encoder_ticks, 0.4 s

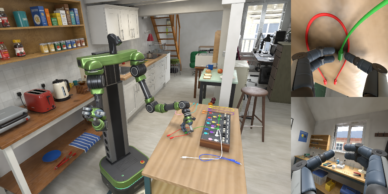R joints 40 3 140 57 -52 28, 502 -467 451, 69 -52 51, -68 -70 22, 21, tips 0 -19 129, 12 18 131, -12 18 131. L joints 10 17 95 23 -76 159, 616 263 4, 0 -15 -99, 97 -25 4, 21, tips 0 20 130, 12 -18 130, -12 -18 131. Torso joints 529. Base. Camera 1325 -802 877, -69 61 -39, 68 74 -5
2501,2080,3643,2700,1462,2369,21,0,-19,129,12,18,131,-12,18,131,2166,2246,3130,2309,1181,3862,21,0,20,130,12,-18,130,-12,-18,131,529,0,0,2048

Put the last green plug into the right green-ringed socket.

2499,2080,3642,2698,1462,2370,21,0,-20,129,12,18,131,-12,18,131,2166,2246,3126,2309,1184,3861,21,0,20,130,12,-19,130,-12,-19,130,528,0,0,2048
